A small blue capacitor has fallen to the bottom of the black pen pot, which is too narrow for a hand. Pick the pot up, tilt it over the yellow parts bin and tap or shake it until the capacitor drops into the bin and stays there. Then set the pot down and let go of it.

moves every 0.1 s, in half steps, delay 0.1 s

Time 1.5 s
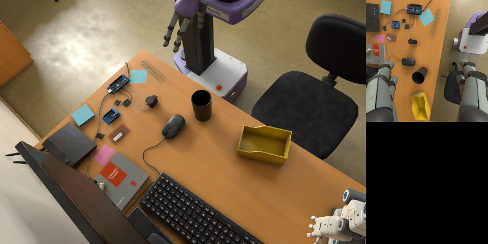C561 R482654415473596495552519583126t518426647i518574647m482574647r482426647e507565496

hold
R502502499500498500500
R503504498499494503500
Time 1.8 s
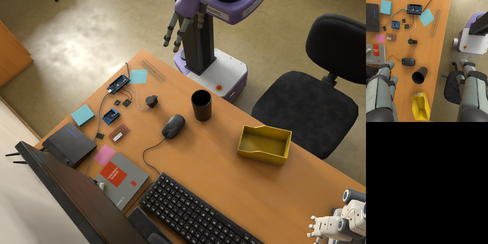C561 R482654415473596494551519584126t518426647i518574647m482574647r482426647e507565496

R506510494501486506500t500503501i500496502m500496502r500504502
R510516492502480508500t500507502i500490503m500490503r500510503
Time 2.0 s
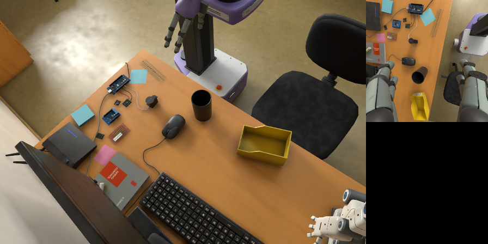C561 R483655415471596493547520586126t518427647i518573647m482573647r482427647e507565496

R512524489501474511500t500501501i500498501m500498501r500502501
R516526487501468513500t500506501i500491502m500491502r500509502
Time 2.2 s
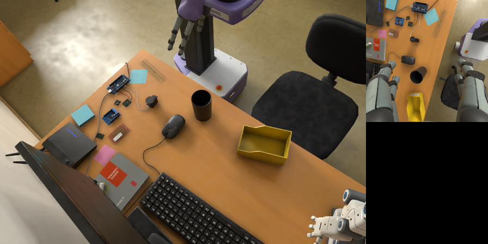C561 R484658413468594491537521590121t518431648i518568649m482568649r482432649e507565495

R517528486502466515500t500499499i500503498m500503498r500497498
R517530486502466515500t500503501i500495501m500495501r500505501
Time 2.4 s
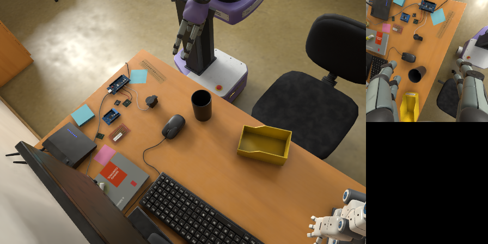C561 R486661412464593487524522595117t518433648i518565649m482565649r482435649e507566494

R515530485502466515500t500512502i500482502m500482502r500518502
R516528487502468515500t500500499i500501499m500501499r500499499
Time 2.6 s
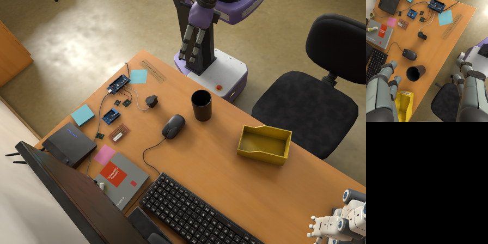C561 R487665410461590483510522597109t518436649i518561650m482561650r482439650e508566492

R516528487500468516500t500506500i500494501m500494501r500506501
R516530487500466516500t500494497i500512496m500512496r500488496
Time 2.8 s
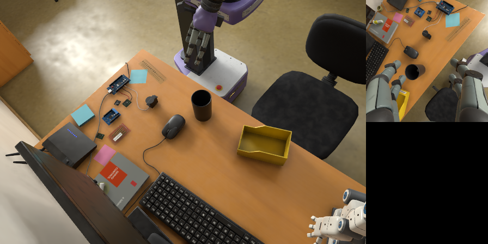C561 R489668408458588478496522597107t518437649i518560650m482560650r482440650e508566491

R516530487500466516500t500498499i500505498m500505498r500495498
R517530486501468518500t500497498i500508497m500508497r500492497
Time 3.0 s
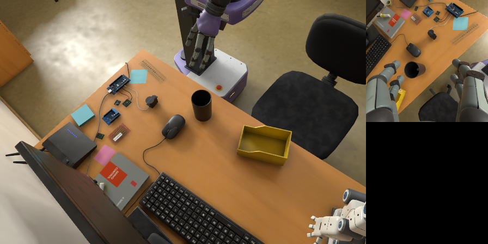C561 R490671407456585473482521596113t518435647i518564648m482564648r482436648e508567489

R517528486501468518500t500501499i500502499m500502499r500498499e493510479
R515530485500468516500i500502499m500502499r500498499
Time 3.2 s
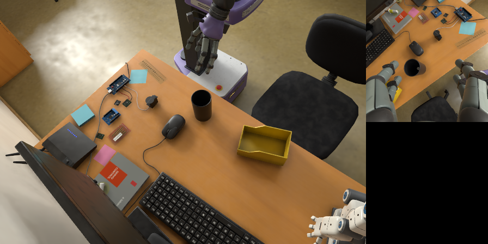C561 R493674405453582467469519593115t518435647i518567647m482567647r482433647e507568486

R514530488500468516500t500502500
R517530486499468519500t500506501i500494502m500494502r500506502
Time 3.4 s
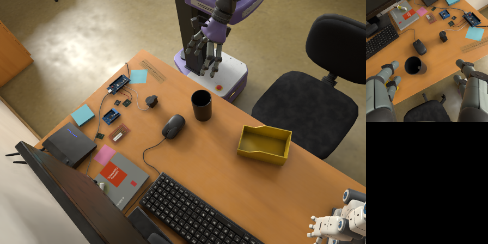C561 R494678403453579462456517588115t518436647i518567647m482567647r482433647e507569484

R516530487499468519500t500501500i500498500m500498500r500502500
R515530485499468519500t500502500i500494501m500494501r500506501
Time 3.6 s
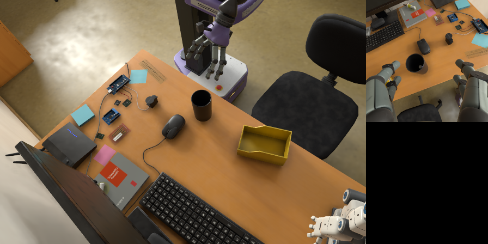C561 R496681401452576455444513582108t518439647i518564648m482564648r482436648e507571480

R516530487499468519500t500511501i500481502m500481502r500519502
R517530486499468519500t500500499i500498499m500498499r500502499
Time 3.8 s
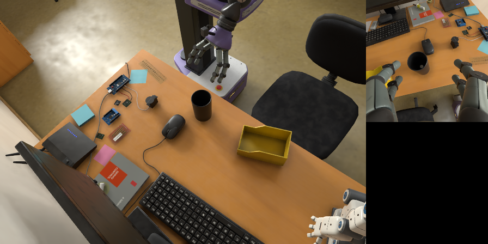C561 R498684399453572449434509574100t518442647i518558648m482558648r482442648e506573477

R513528486496472518500t500500501i500498500m500498500r500502500e481524465
R512526489497474515500t500505501i500492500m500492500r500508500e479526466
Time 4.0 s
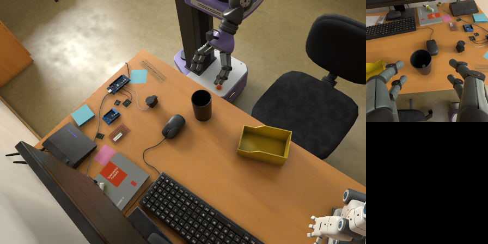C561 R500688397454568442424504565098t518442648i518556648m482556648r482444648e504576473

R509520491498480513500t500499500i500503499m500503499r500497499
R506512494498488508500t500502499i500497499m500497499r500503499
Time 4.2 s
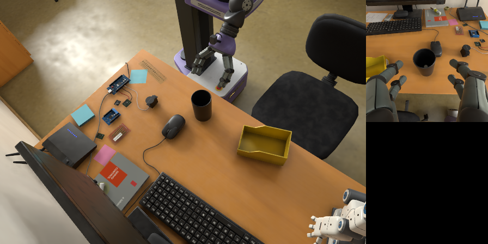C561 R500690397455566439420501560090t518446648i518552648m482552648r482448648e502578470

R503506498499494503500t500495498i500507498m500507498r500493498
Rt500497499i500505499m500505499
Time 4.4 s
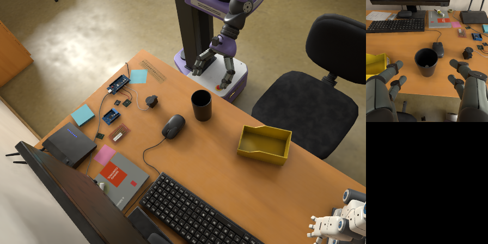C561 R501691396456565438419500558094t518444647i518554647m482554647r482446647e502579469

R500500500r500495499
hold
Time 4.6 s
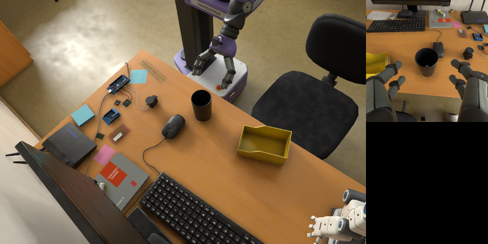C561 R501691396456565438419500558101t518441647i518558647m482558647r482442647e502579469

Rt500501500i500499500m500499500r500501500
R498504497i500499500m500499500r500501500
R492514490t500502500i500501500m500501500
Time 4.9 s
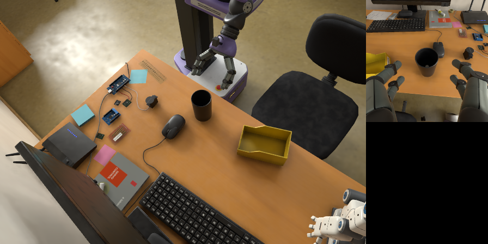C561 R501691396456565438419500558100t518442647i518558647m482558647r482442647e501579468

R487532480i500499500m500499500r500502500
R480548472t500507501i500490501m500490501r500510501
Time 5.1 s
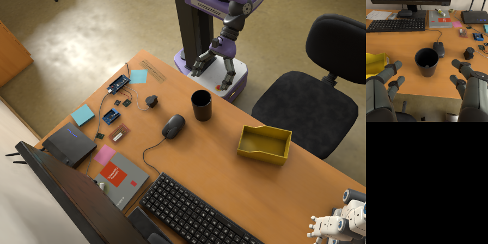C561 R500693394456565438419500558100t518443646i518558647m482558647r482442647e500582465

R476560465t500502500i500498500m500498500r500503500
R473566460t500501500e462568448
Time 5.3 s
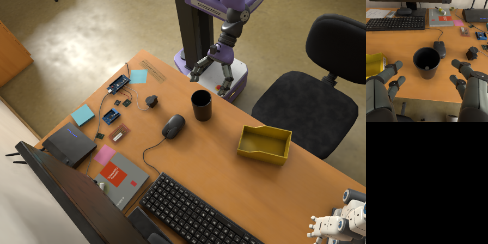C561 R497701390456565438419500558090t518447647i518553647m482553647r482448647e496588459

R475560464t500505500i500491500m500491500r500510500e467564457
R480546472t500500499i500499500m500499500r500502500e478548469
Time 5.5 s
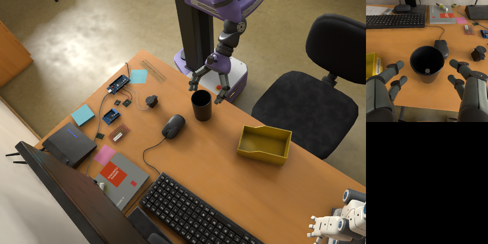C561 R494707386456565438419500558093t518446647i518555647m482555647r482447647e493595454

R490528483498498501500t500503500i500497500m500497500r500505500e488532482
R492516490t500503500i500497499m500497499r500504500
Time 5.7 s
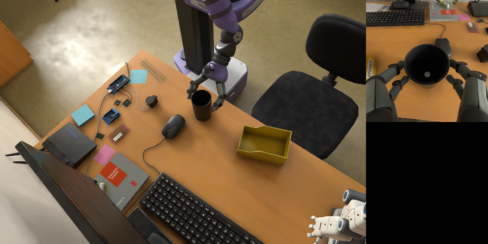C561 R493711384456565438419500558086t518448646i518550647m482550647r482452647e491599452

R495508496i500497499m500497499
Rt500503500i500496500m500496500r500505500
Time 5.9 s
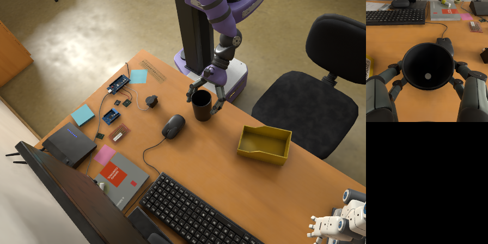C561 R492712383456564437418500558082t518451647i518548647m482549647r482454647e491600452

Rt500504500i500495500m500495500r500505500
Ri500495500m500495500r500505500
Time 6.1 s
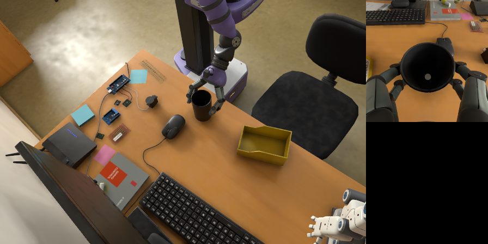C561 R492713383456564437418500558079t518452647i518547647m482547647r482457647e491600451

R500498500t500503500i500495500m500495500r500505500
Rt500503500i500495500m500495500r500505500
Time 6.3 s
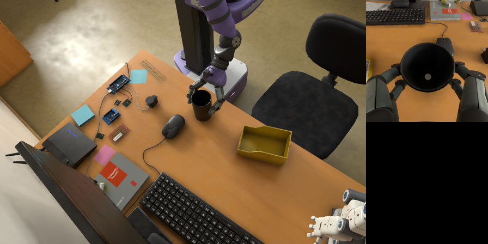C561 R492713383456564437418500558073t518455647i518543647m482544647r482460647e491600452

Rt500504500i500495500m500499500r500500499
Rt500505500i500495500m500501500
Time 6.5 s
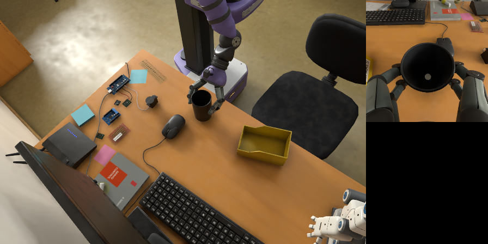C561 R492713383456564437418500558068t518456647i518541647m482543647r482461647e491600452

Rt500505500i500501500
Rt500505500i500501500
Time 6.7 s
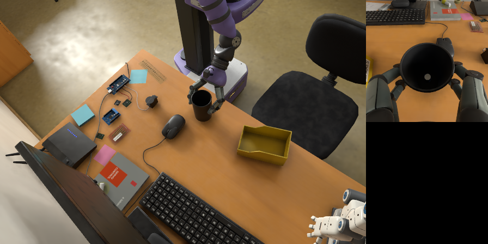C561 R492713383456564437418500558064t518460647i518539647m482543647r482459646e491600452

Rt500505500
R500496500t500502500i500497500m500497500r500503501
